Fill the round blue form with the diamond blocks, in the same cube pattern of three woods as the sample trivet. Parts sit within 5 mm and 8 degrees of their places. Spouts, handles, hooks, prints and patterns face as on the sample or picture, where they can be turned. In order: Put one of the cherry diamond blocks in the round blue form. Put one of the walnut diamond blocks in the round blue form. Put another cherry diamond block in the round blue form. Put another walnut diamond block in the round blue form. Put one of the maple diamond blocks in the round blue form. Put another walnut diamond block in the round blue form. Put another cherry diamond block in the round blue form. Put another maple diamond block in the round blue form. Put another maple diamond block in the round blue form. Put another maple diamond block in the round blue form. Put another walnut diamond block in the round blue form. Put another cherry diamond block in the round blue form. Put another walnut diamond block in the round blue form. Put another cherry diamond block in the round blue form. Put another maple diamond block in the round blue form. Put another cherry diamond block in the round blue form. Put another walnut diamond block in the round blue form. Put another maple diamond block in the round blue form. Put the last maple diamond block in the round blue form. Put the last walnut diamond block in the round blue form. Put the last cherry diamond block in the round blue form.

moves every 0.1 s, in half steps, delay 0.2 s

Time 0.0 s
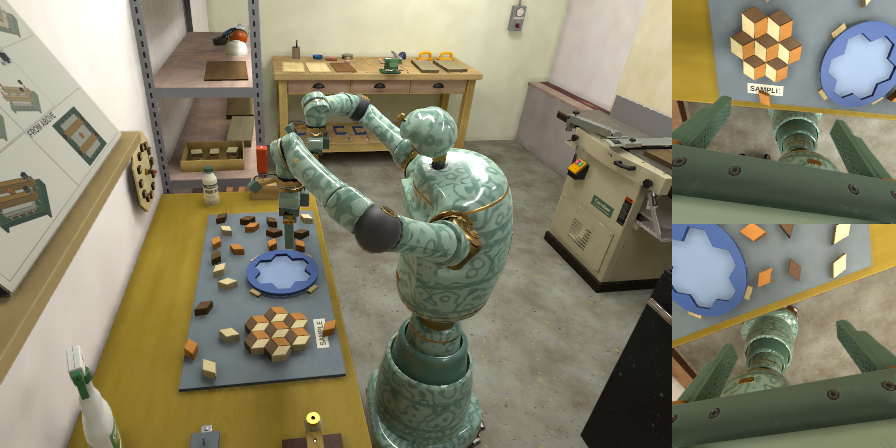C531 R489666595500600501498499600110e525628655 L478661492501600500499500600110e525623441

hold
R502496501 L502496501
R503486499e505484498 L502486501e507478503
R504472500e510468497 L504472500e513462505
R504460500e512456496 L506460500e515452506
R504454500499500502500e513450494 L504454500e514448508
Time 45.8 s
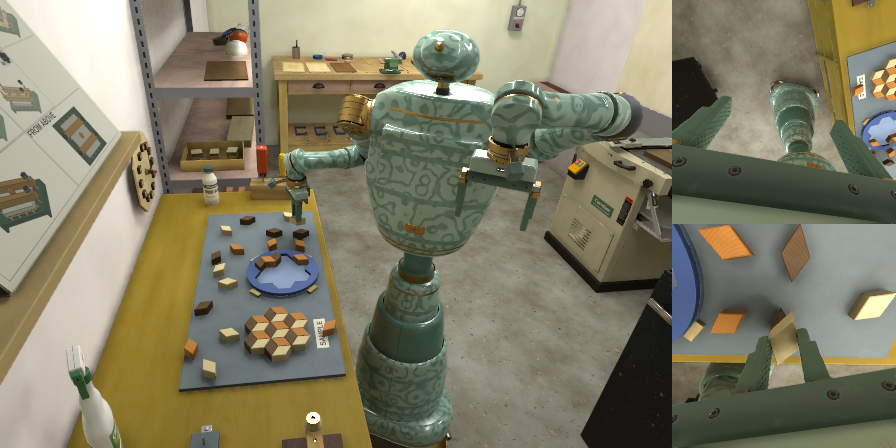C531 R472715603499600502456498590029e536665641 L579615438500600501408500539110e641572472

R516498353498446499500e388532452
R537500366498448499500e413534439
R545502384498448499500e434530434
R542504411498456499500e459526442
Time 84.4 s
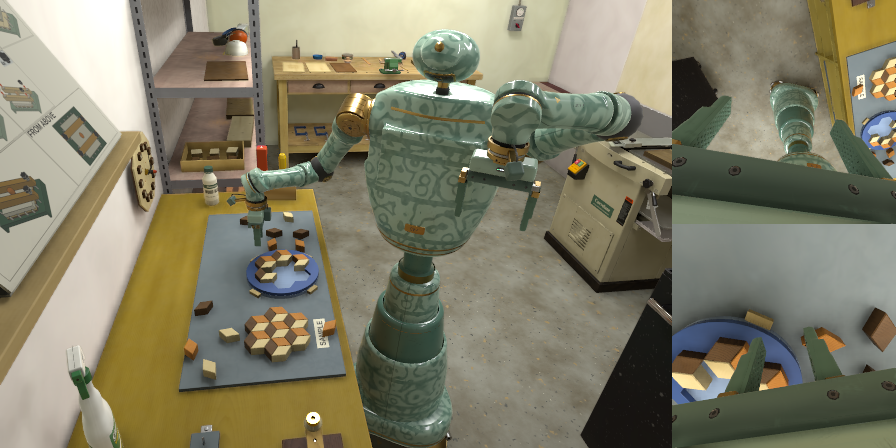C531 R443720577500600501498499600043e494675624 L579615438500600501408500539110e642572472

R465500596500508500500e517490522
R467500597502508501500e511488520
R467500597502508501500e508488518
R466502594502510501500
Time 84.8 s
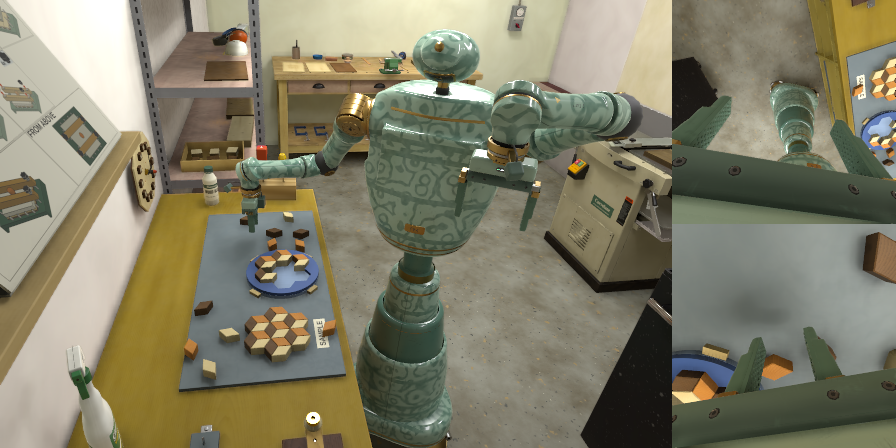C531 R435720598500600501505499600043e498672631 L579615438500600501408500539110e642572472

R467508592502510501500
R470514585502508501500
R477516566
R484514545501504503500
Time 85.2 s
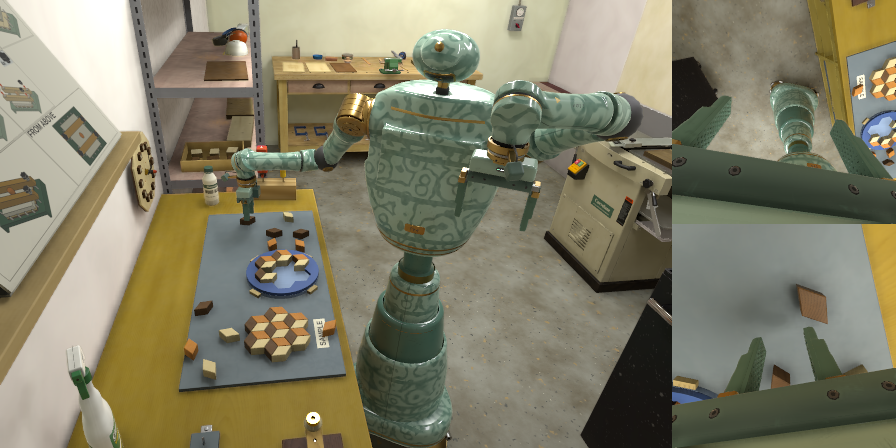C531 R428721619501600502512498599043e498669635 L579615438500600501408500539110e642572472

R492508520
R498502506
R500498500500500500500
hold
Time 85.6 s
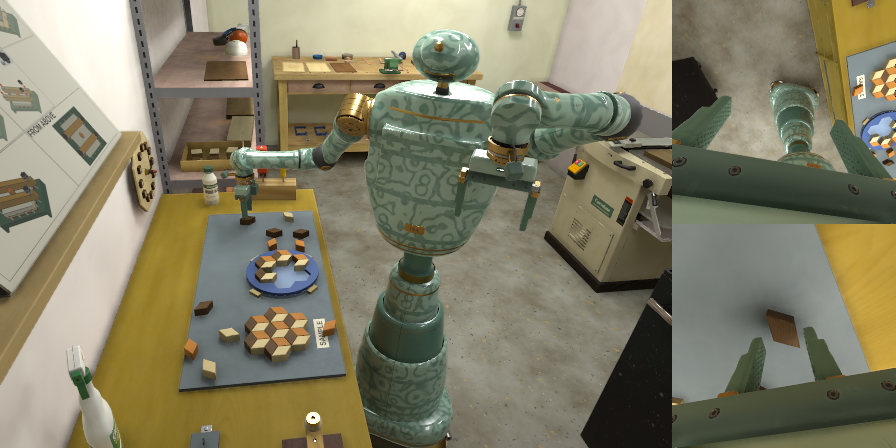C531 R425724627500600502514498599043e497668635 L579615438500600501408500539110e642572472

hold
R502512501
R502522501
R503524499
R502520501
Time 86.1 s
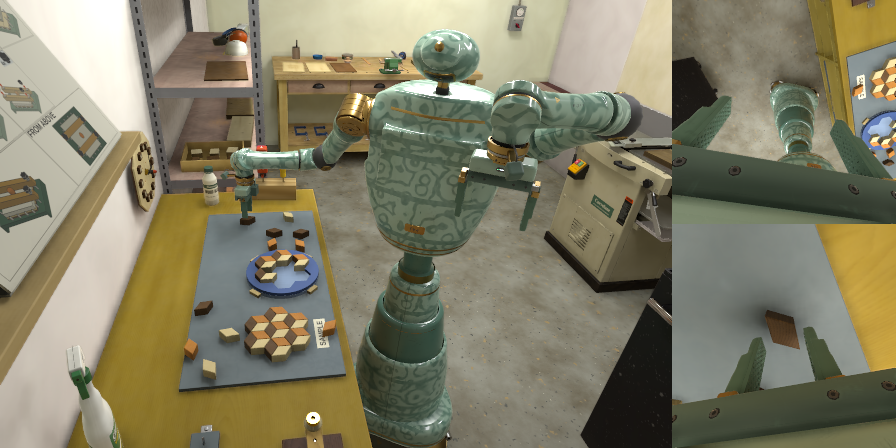C531 R425725627500600502514498599043e497668635 L579615438500600501408500539110e641572472

R500512500
R500504500500500500480
R498502499
hold
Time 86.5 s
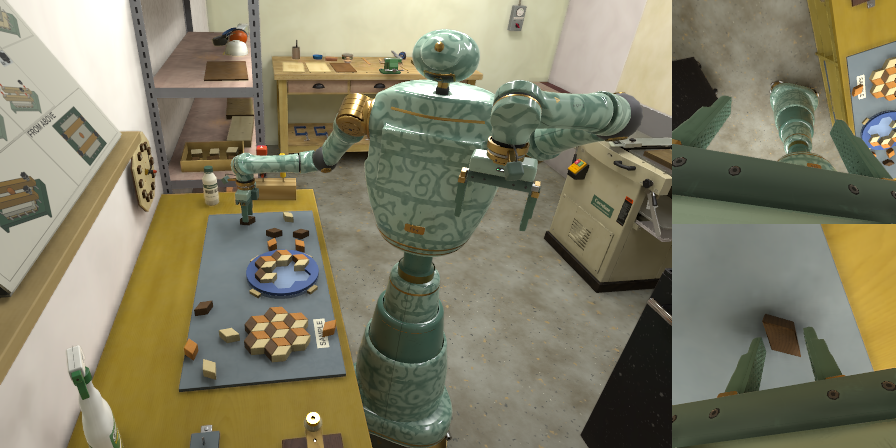C531 R425729627500600502514498599043e497669633 L579615438500600501408500539110e641572472

hold
hold
R500500500500500500492
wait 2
R500472500
R503446497500498500500e500488515
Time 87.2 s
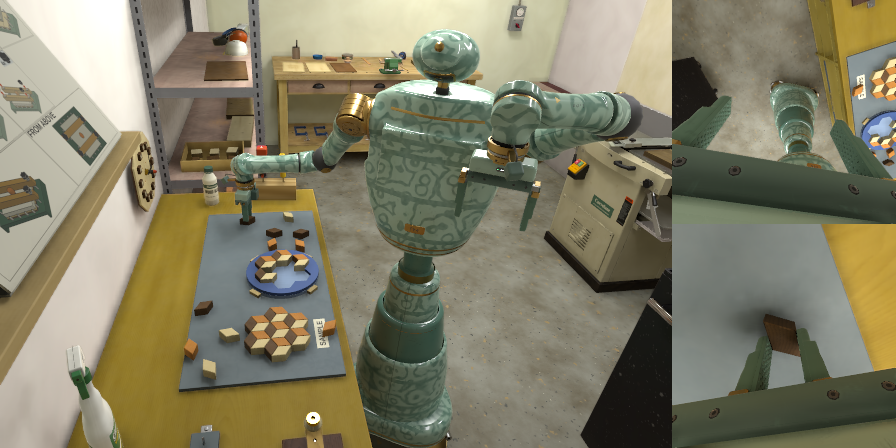C531 R425729627500600502514498599029e497669633 L579615438500600501408500539110e641572472

R514440482500488500500e507488516
R526450463500480500500
R540464443501468498500
R554478425501460498500
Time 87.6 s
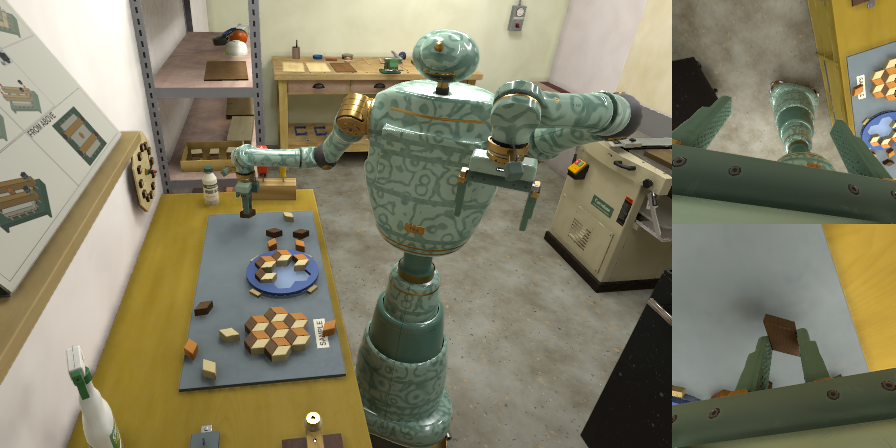C531 R427719624499600502508498600029e498667636 L579615438500600501408500539110e641572472

R561490413498454499500e523508501
R564498407498450499500e519512495
R564500405499448497500e511510494
R564500407499450497500e506510491
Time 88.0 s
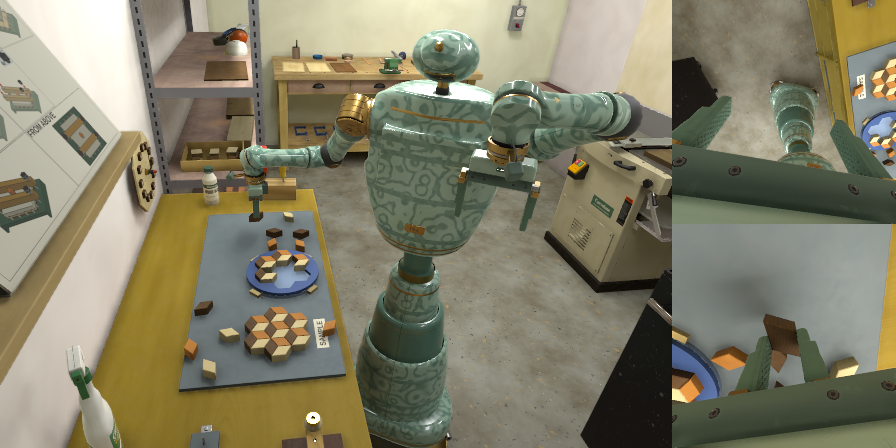C531 R438715607499600502478498598029e503667638 L579615438500600501408500539110e641572472

R565502408498450499500e498510488
R566500406498448499500e491510485
R564500405499448497500e480512479
R564500405501450498500e472514473
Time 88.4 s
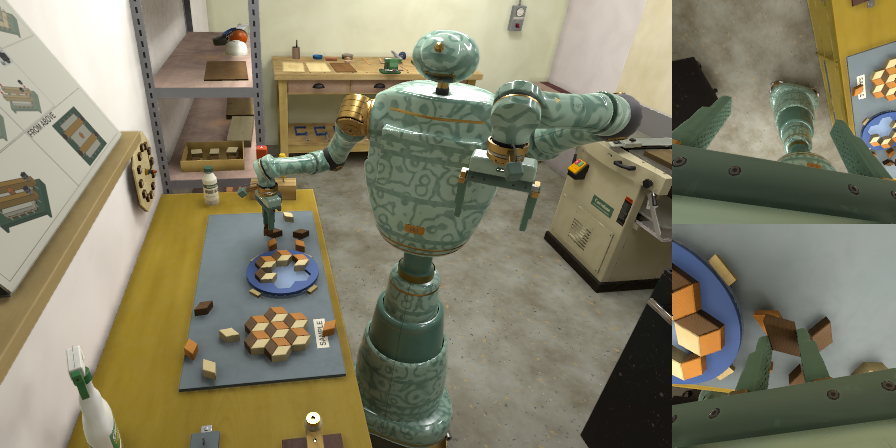C531 R452715587499600502444498582029e504669637 L579615438500600501408500539110e641572472

R564502407500450500500e468516468
R561502413498452499500e468516463
R552506426499460497500e475518462
R539510442499470497500
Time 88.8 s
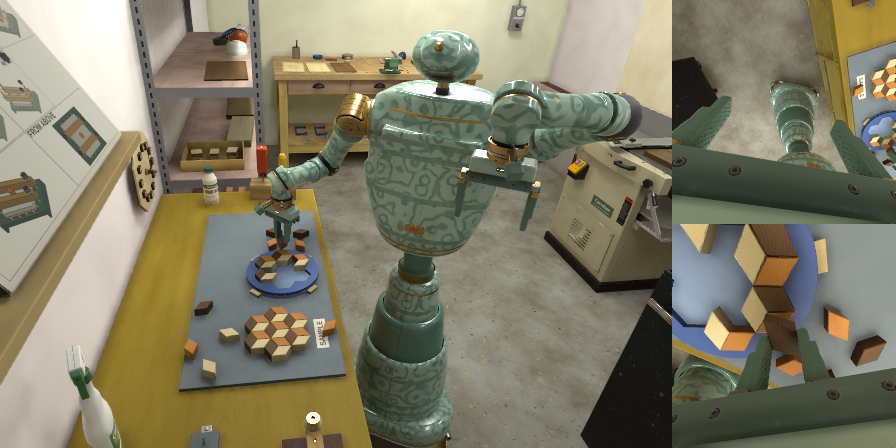C531 R466715567498600502417498556029e499672631 L579615438500600501408500539110e641572472

R524514462498480499500
R512514481500490500500
R507510494500496500500
hold
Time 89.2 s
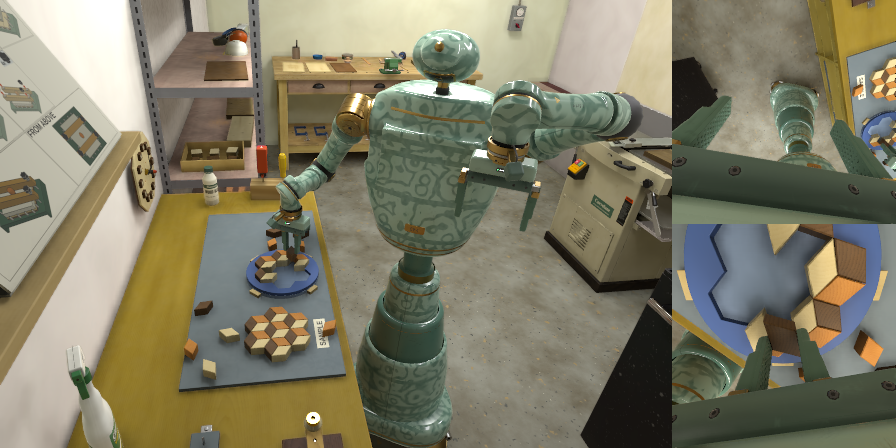C531 R473718557499600501408499539029e495676624 L579616438500600501408500539110e641572472

hold
R500498500
hold
R500502500
R500506500
R500508500
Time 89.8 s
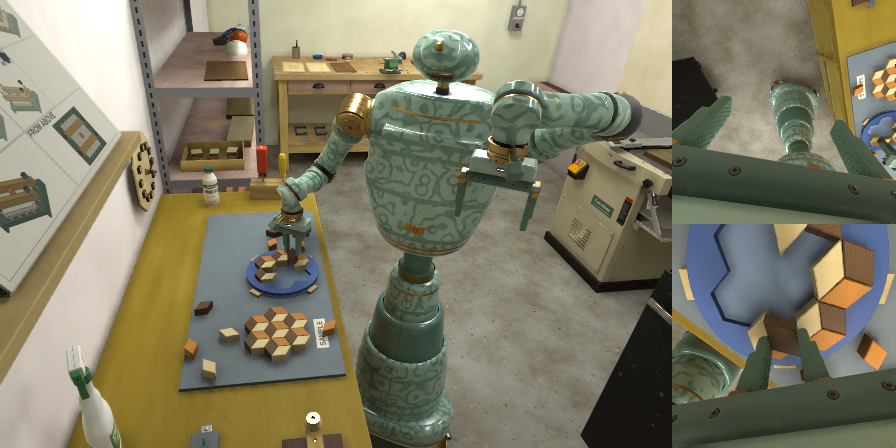C531 R473719556499600501407499538029e496676623 L579615438500600501408500539110e641572472

R499510502
R499512502
R500512500
R502510501
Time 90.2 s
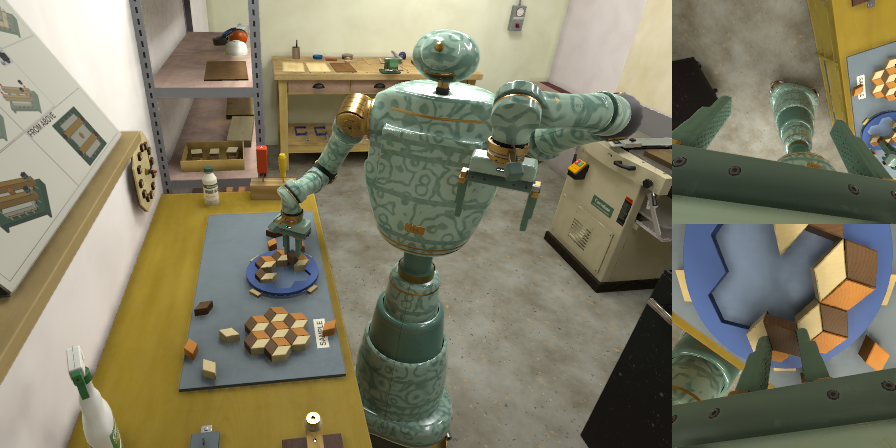C531 R473720556499600501407499538029e497677623 L579615438500600501408500539110e641572472

R502510501
R500510500
R500510500e512506496
R501508503
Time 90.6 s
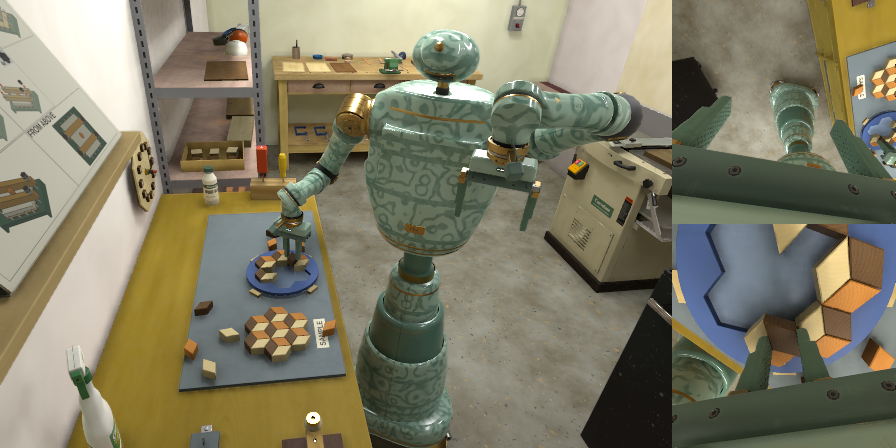C531 R473723556499600501407499538029e498677623 L579615438500600501408500539110e641572472

R504506506
R505504504
R502502501
R502502501
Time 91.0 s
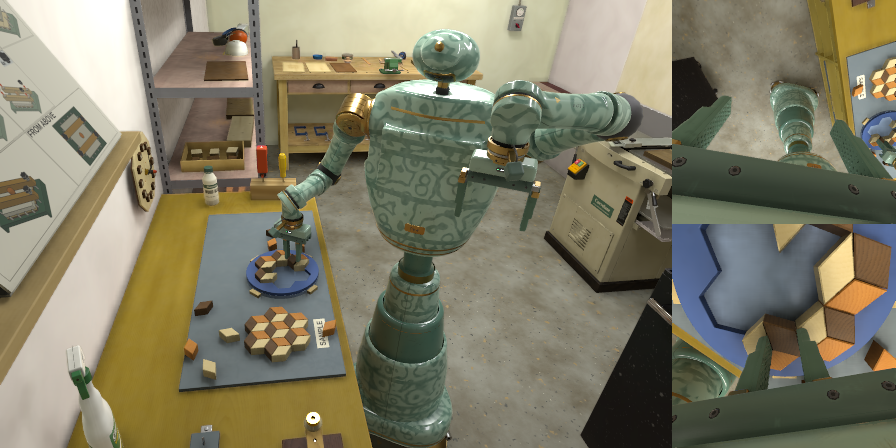C531 R474725557499600501407499538029e500678623 L579615438500600501408500539110e641572472

hold
hold
hold
hold
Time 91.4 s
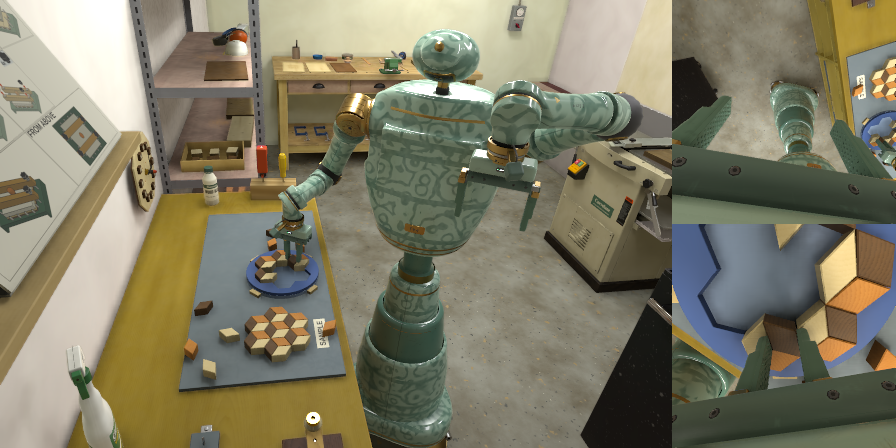C531 R474726557499600501407499538029e501678623 L579615438500600501408500539110e641572472

hold
R501498503
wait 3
R500500500
hold
R500500500500500500510
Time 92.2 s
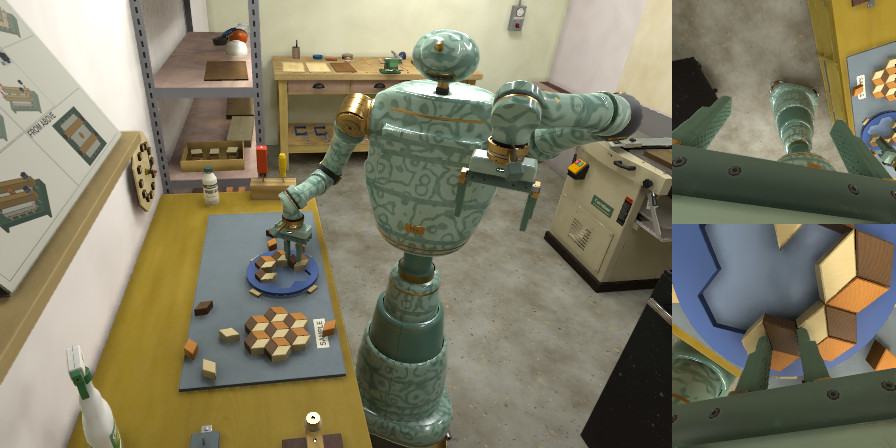C531 R474725557499600501407499538029e501678623 L579615438500600501408500539110e642572472

R500500500500500500506
hold
hold
hold
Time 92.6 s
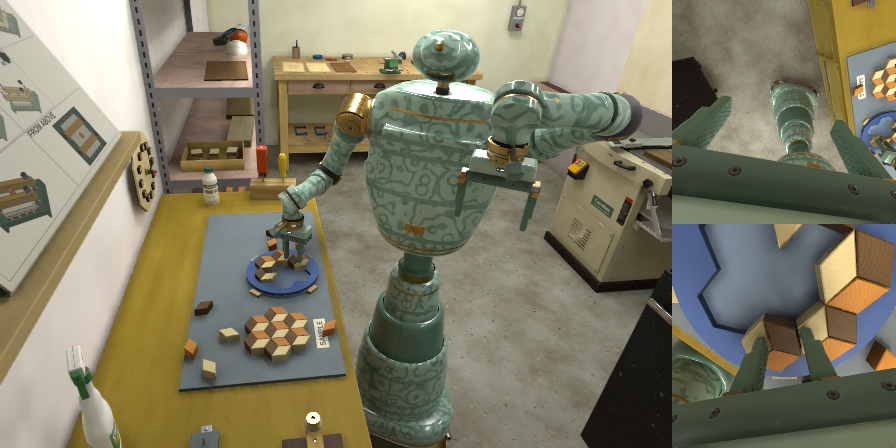C531 R474726557499600501407499538035e501678623 L579615438500600501408500539110e641572472

hold
R500482500
R500468504500498500508
R502474516500492500500
R504486532500484500500
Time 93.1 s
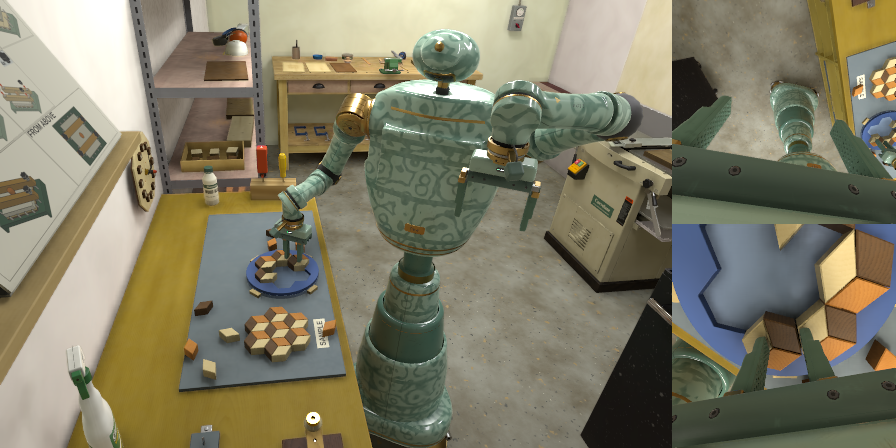C531 R474724557499600501407499538035e500678623 L579615438500600501408500539110e642572472

R506494550500476500500e521478545
R506498565500468500500e532470554
R502500570500464500500
R500502569500464500500
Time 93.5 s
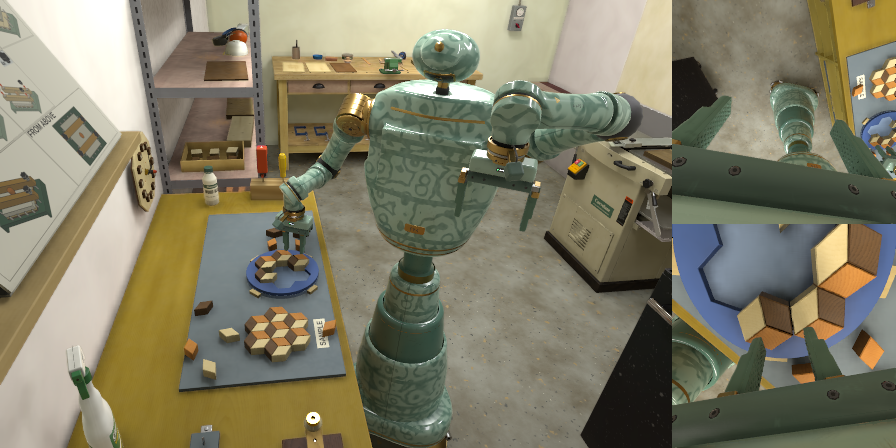C531 R475720563499600501404499527043e501674630 L579616438500600501408500539110e641572472

R504508569500466500500
R510514567502468501500
R511516552502474501500
R510514534500482500500
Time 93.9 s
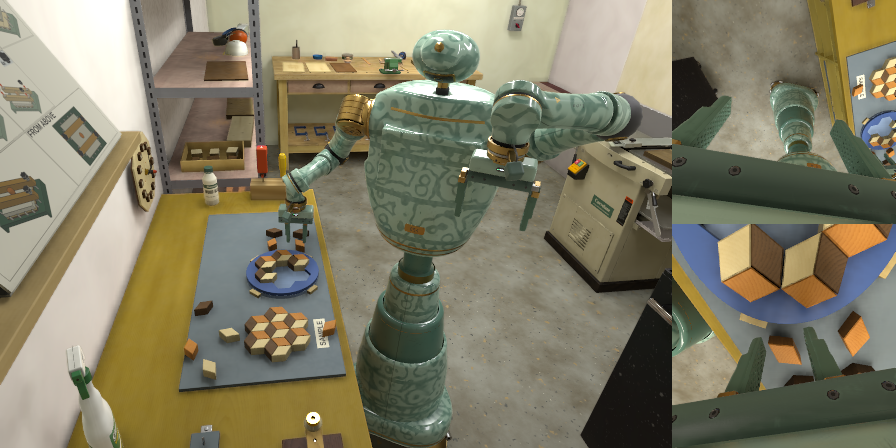C531 R475721578500600501400500501043e508665642 L579615438500600501408500539110e641572472

R506508517e521494506
hold
hold
hold
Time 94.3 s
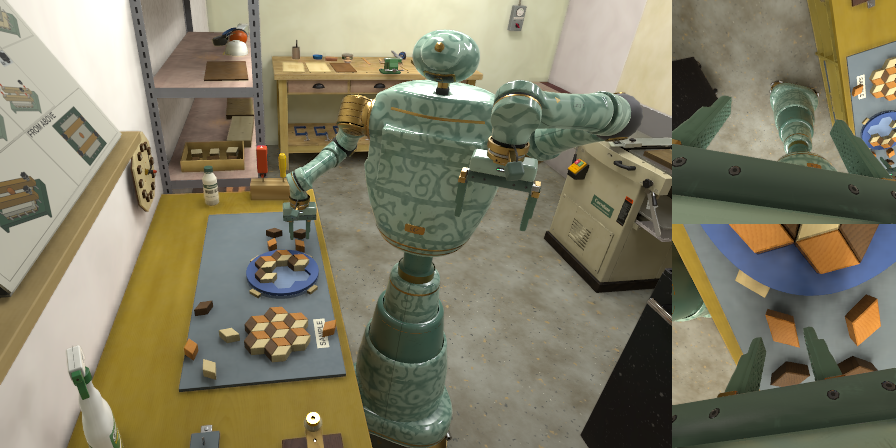C531 R477724587500600501401500487043e515660647 L579615438500600501408500539110e641572472

hold
hold
hold
R498500499
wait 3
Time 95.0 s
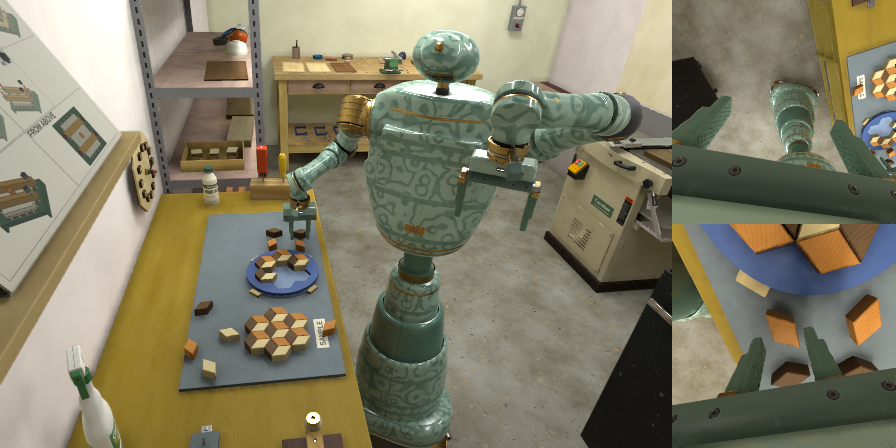C531 R477724586500600501401500487043e515660647 L579615438500600501408500539110e641572472

R502510501
R501522503
R501524503
R502518501
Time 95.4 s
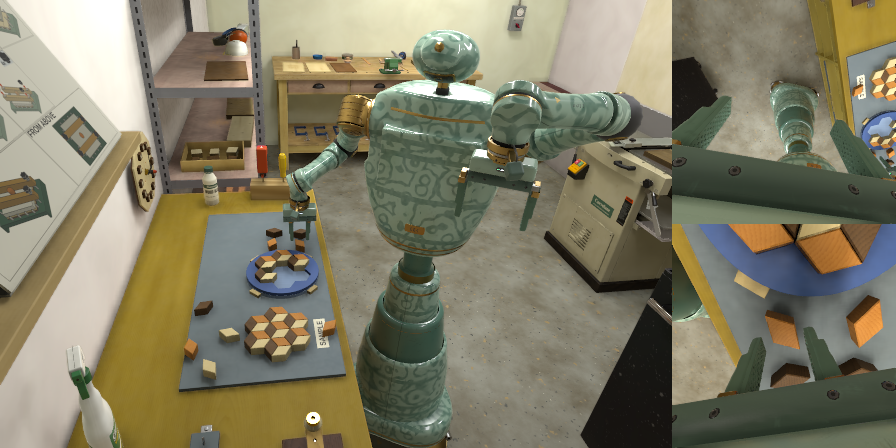C531 R477725586500600501401500487043e515661646 L579615438500600501408500539110e641572472

R500512500
R500506500500498500480
hold
R501500498
